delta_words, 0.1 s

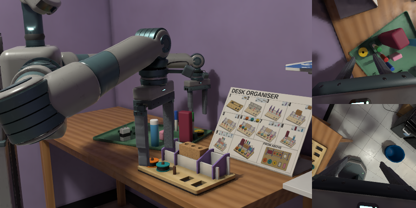R -9 298 893, 0 100 0, -44 0 -90, 128. L 189 429 1858, 0 100 0, -87 -1 -50, 70. Base. Camera 1269, -1 20 98, 100 4 0

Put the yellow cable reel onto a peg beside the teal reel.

R right 0 L right 2 down 56 away 4 tipaway 0 B500500500
